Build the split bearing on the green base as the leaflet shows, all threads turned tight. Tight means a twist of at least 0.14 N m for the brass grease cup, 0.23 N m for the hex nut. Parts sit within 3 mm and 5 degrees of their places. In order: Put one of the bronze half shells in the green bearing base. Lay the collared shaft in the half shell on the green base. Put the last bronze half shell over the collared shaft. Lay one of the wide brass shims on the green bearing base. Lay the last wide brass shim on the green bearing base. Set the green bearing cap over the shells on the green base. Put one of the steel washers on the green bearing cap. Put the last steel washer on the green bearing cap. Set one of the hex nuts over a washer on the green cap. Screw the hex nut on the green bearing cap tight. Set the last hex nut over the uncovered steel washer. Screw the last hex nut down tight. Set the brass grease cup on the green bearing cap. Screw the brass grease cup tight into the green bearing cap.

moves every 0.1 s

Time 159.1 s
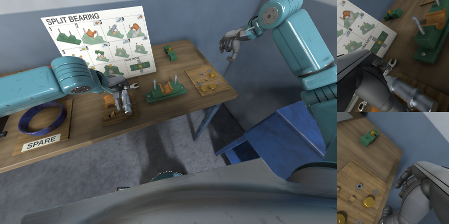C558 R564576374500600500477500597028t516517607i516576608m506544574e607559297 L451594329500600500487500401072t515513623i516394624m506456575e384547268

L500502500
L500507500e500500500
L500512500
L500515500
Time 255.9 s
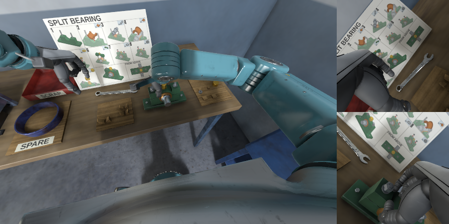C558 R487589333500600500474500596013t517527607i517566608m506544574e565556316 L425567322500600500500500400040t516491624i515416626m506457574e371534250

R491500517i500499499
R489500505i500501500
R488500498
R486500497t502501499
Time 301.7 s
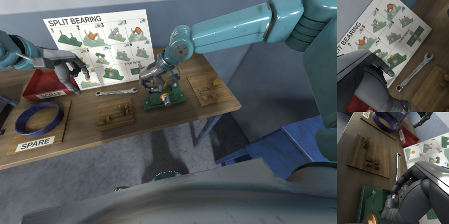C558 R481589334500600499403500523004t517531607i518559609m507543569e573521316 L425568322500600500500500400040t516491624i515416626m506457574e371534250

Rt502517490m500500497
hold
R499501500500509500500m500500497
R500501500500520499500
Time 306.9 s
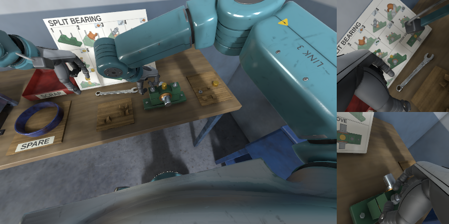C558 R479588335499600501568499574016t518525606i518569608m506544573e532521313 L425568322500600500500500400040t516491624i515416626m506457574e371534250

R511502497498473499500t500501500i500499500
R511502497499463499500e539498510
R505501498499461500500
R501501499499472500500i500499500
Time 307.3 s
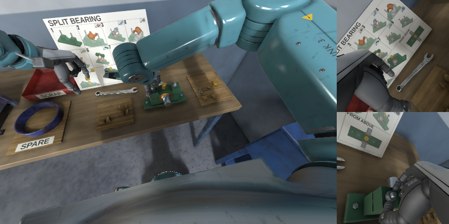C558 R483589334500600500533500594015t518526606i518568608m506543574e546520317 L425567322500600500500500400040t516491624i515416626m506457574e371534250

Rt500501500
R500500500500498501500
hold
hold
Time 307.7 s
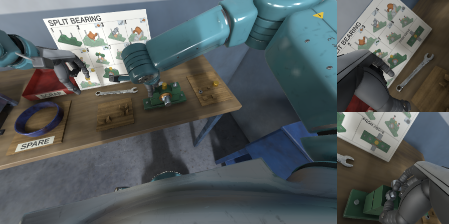C558 R483589334500600499516501599014t518527606i518567608m506543574e549520317 L425567322500600500500500400040t516491624i515416626m506457574e371534250

hold
hold
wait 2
R500500501500479500500
R500500501500458500500e536495501
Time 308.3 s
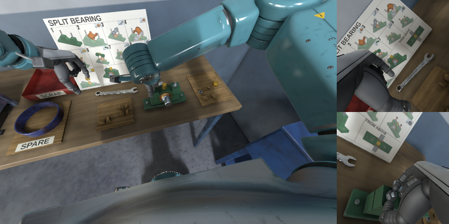C558 R483589333500600499513501599014t518527606i518567608m506543574e552520317 L425567322500600500500500400040t516491624i515416626m506457574e371534250

R501500500500449500500
R500500499500448501500
R499500500500448501500e539504497
R500500500500449501500e527496495
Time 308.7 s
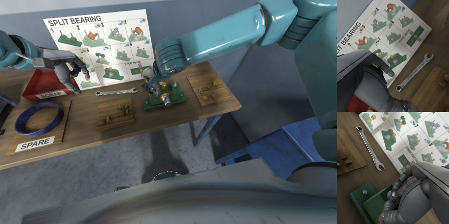C558 R483589334501600499435501576014t518527606i518567608m506543574e569520317 L425568322500600500500500400040t516491624i515416626m506457574e371534250

R500499500500456501500 L500500500
R500499500500463501500
R499500501500468501500
R499500501500479501500
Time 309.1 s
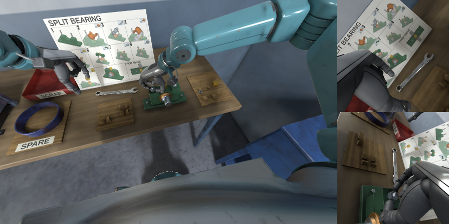C558 R483589334500600499404500529014t518527606i518567608m506543574e574521316 L425568322500600500500500400040t516491624i515416626m506457574e371534250

Rt500502500i500497500
Rt500504500i500495500
Rt500504500i500495500
Rt500503500i501495500
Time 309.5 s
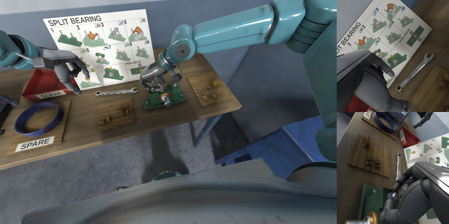C558 R482589334500600499402500522009t518530606i518564608m506543574e575522316 L425568322500600500500500400040t516491624i515416626m506457574e371534250

Rt500502500i500500499
Rt500502500i500500499
R501500500t500502500
Rt500503500
Rt500503500
Rt500503500
Rt500500499i500497499
Rt501507496i502490496m500500498
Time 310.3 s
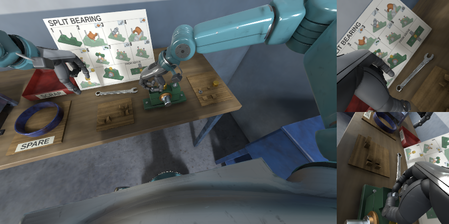C558 R483589334500600499402500522004t518535607i518564608m506543574e575522316 L425568322500600500500500400040t516491624i515416626m506457574e371534250

Rt502513492i503485492m500500497
Rt502515491i503484490m500500497
Rt502516491i503483490m500500497
Rm500500497
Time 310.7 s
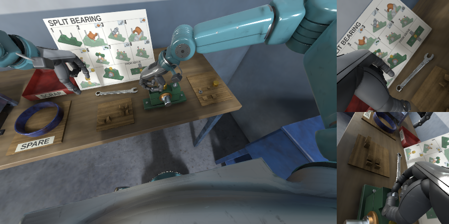C558 R483589334500600499402500522003t519535606i519563608m506543570e575522316 L425568322500600500500500400040t516491624i515416626m506457574e371534250

Rm500500497
Rt501515491m500500497
R500500498500499500500
Rm500500497
hold
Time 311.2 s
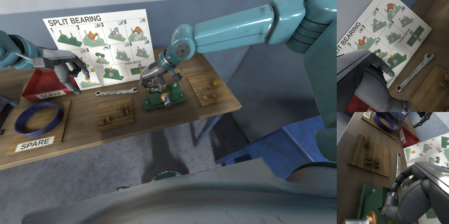C558 R483589334500600499402500522003t519535606i521562608m506543566e575522316 L425568322500600500500500400040t516491624i515416626m506457574e371534250

R500500498500501500500
R500500499500510500500m500501498e498488498
R500500499500520499500
R500500499500525499500
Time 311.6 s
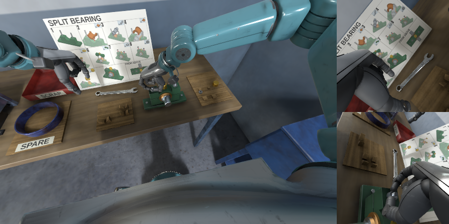C558 R483589334500600499407500536003t517535606i521562608m506544563e573518316 L425568322500600500500500400040t516491624i515416626m506457574e371534250

R501500499500526500500
R501500500500527500500
R501500501500528500500
R502500502500528500500e486497501
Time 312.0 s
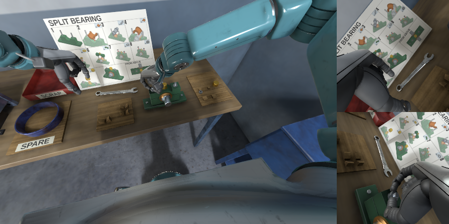C558 R482589333500600499427500569003t515535606i522562608m506544563e570516316 L425568322500600500500500400040t516491624i515416626m506457574e371534250

R502500503500528500500t506515491m500501499
R503500504500528500500
R505500504500529499500
R506500504500529499500e478496500
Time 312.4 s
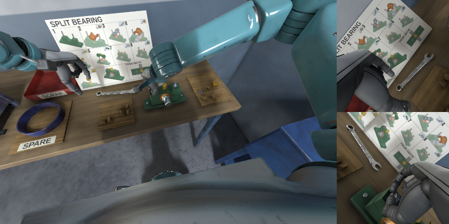C558 R482590333499600499459500591001t518537605i522560608m506545562e562517317 L425569323500600500500500400040t516491624i515416626m506457574e372535250

R507500504500529499500
R507500505500529499500
R508500505500529499500t503515491i500484490
R510500503500529499500i500486491
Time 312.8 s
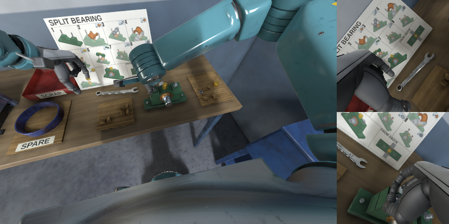C558 R481589333499600500498500600000t521543602i521555606m506545562e551516316 L425568322500600500500500400040t516491624i515416626m506457574e372534250

R511500501499529499500t499510496i501487493
R512501499499528499500t500510495e483503498
R513501498499528499500t500511494i502488494e482502497
R513502498499529499500t500513493i502487493
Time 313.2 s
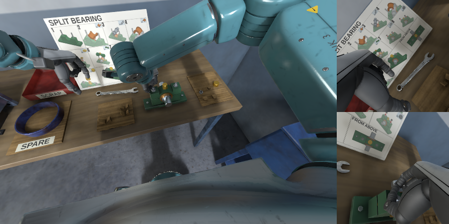C558 R481589334499600500537500593000t520543603i520553606m506545562e542517315 L425568322500600500500500400040t516491624i515416626m506457574e372534250

R514502497499529499500i502487492
R514502496499520499500t500514492
Rt500515491i502487491
hold
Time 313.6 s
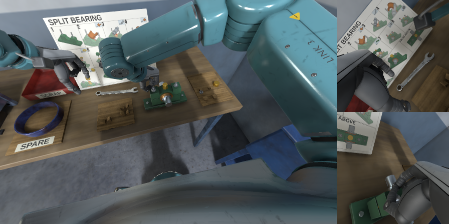C558 R481588334499600500560501580000t520542604i520551607m506545562e537519313 L426568322500600500500500400040t516491624i515416626m506457574e372534249

R503499499500500500500i502488491
Rt500515491
Rt501514490
Ri503489490
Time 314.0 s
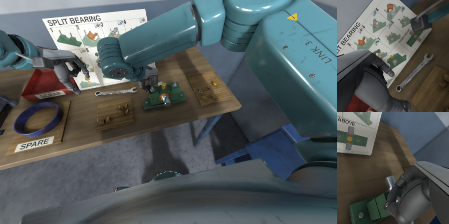C558 R480588335499600501560500580000t520543605i520552607m506545562e535519313 L425568322500600500500500400040t516491624i515416626m506457574e371534250

Rt501513490
R501499499500500500500t500510492i502492493m500500499
Rt500505495i502496496m500501497
Rt499501498i501499499
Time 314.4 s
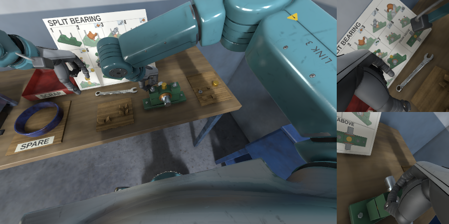C558 R480588335499600502560499580000t520543604i520553606m506546561e535519314 L425567322500600500500500400040t516491624i515416626m506457574e371534250

Rt498496501i499504501
R500501500m500499503
Rt499497501i499502501m500498505
Rt500499501m500498506
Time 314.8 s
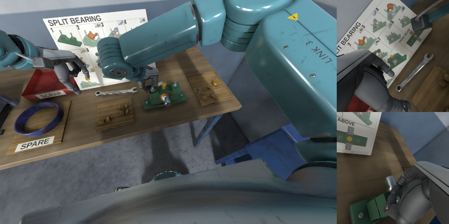C558 R480588335499600501560500580000t518540604i519556607m506545562e535519314 L425568322500600500500500400040t516491624i515416626m506457574e371534250

Rm500499504
Rt499494502i499505501m500499505
Rt499488501i498511501m500500506
Rt499488502i498512501m500501505
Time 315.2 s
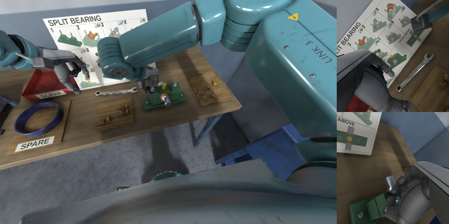C558 R480588335499600501560500580004t517534606i518561608m506543569e535519314 L425568322500600500500500400040t516491624i515416626m506457574e371534250

Ri499507500m500501504
Rt500497500m500500503
R503501498499493500500
R509504495499480499500
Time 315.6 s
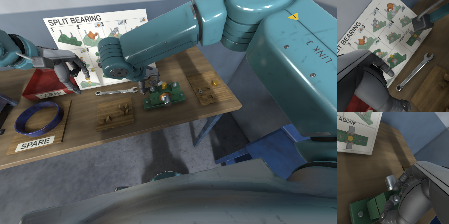C558 R480588334499600501557500582015t517526606i517568608m506544573e536519314 L425568322500600500500500400040t516491624i515416626m506457574e371534250

R510504495499471499500i500499500m500500501
R505502497499468500500t500501500
R501500500500475500500
R500500500500488500500e509494500
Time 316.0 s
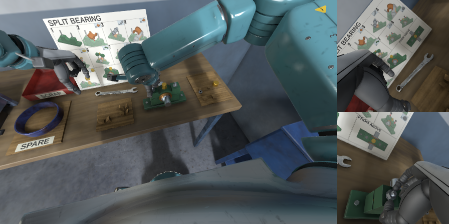C558 R483589333500600500519500598014t517527606i517567608m506544574e547517316 L425567322500600500500500400040t516491624i515416626m506457574e371534250

R500500500
hold
hold
R502490501t500499500i500501500
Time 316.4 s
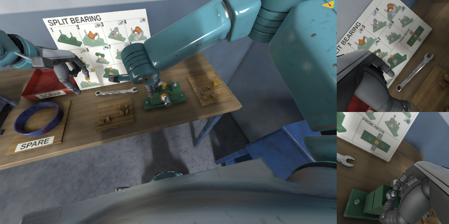C558 R483589333500600499516501599013t517527606i517567608m506544574e547516316 L425567322500600500500500400040t516491624i515416626m506457574e371534250

R506481502500501500500
R516480504500508500500
R528485507500515500500t500499500
R539492510500521499500
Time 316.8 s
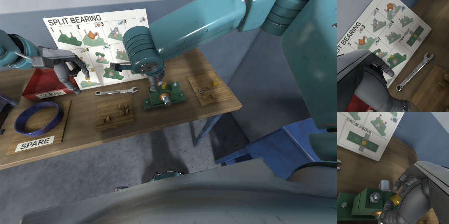C558 R490582335499600499527501596015t517526606i517568608m506544574e553512315 L425567322500600500500500400040t516491624i515416626m506457574e371534250

R547497512500525499500e525498500
R550501513500526500500e525499499
R550502513500526500500e528501499
R548506513499527499500e524504499
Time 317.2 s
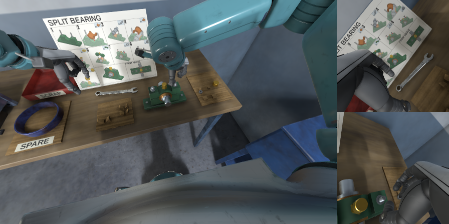C558 R510581340499600500561501580015t517526606i517568608m506544574e565512315 L425567322500600500500500400040t516491624i515416626m506457574e371534250

R545511512499526499500
R543520511500523499500
R542526511500519499500
R538531510500518499500
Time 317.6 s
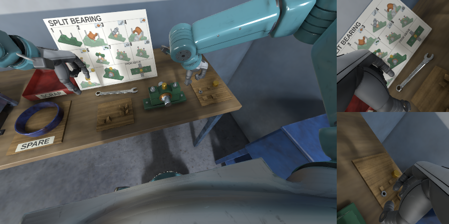C558 R529589345499600499584501554015t517526606i517568608m506544574e574517315 L425568322500600500500500400040t516491624i515416626m506457574e371534250

R533533508500517500500
R524531506501513500500
R517528504501509499500e502514502
R509523502e499510502
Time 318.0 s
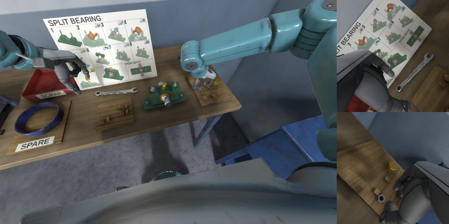C558 R539601348500600499593501538015t517526606i517568608m506544574e578525316 L425568322500600500500500400040t516491624i515416626m506457574e371534250

R504519501500501500500e497509502
R501510500
R500503500
hold
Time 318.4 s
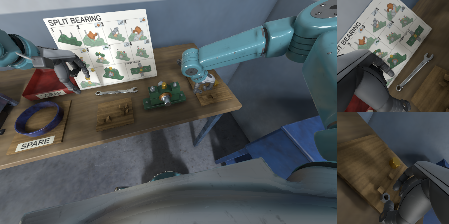C558 R541607348500600500594500535015t517526606i517568608m506544574e578527316 L425567322500600500500500400040t516491624i515416626m506457574e371534250

hold
R499504501500499500500
R498508502500498500500
R498509502
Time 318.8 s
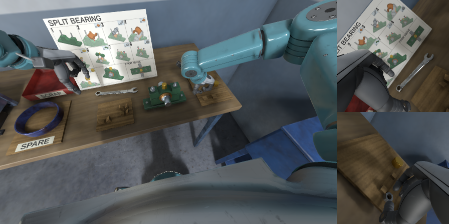C558 R541610349500600499593500537015t517526606i517568608m506544574e577528316 L425568322500600500500500400040t516491624i515416626m506457574e371534250

R499507501
R500504500
R500502500
hold
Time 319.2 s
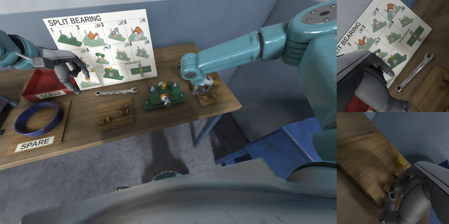C558 R541611349500600500593500537015t517526606i517568608m506544574e577530317 L425568322500600500500500400040t516491624i515416626m506457574e371534250

Rt500505500i500495500
hold
Ri501495500
Ri501495500
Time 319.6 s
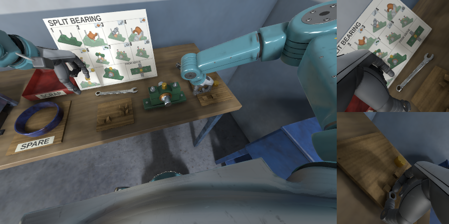C558 R541611349500600500593500537008t517531606i518563608m506544574e577530317 L425568322500600500500500400040t516491624i515416626m506457574e371534250

Ri501495500
Rt500502500i500495500
Rt501499500i500499499
Rt501502499i501498498m500500498
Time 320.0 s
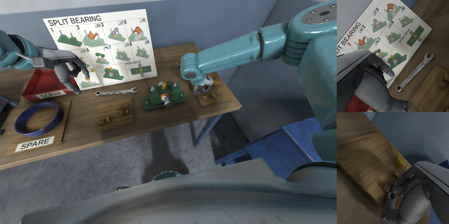C558 R541611349500600500593500537007t517530607i518560608m506544574e577530317 L425568322500600500500500400040t516491624i515416626m506457574e371534250

Rt501504498i501495497m500500497
Rt500505497m500500497
Rt500506497i501493497m500500497
Rm500500497
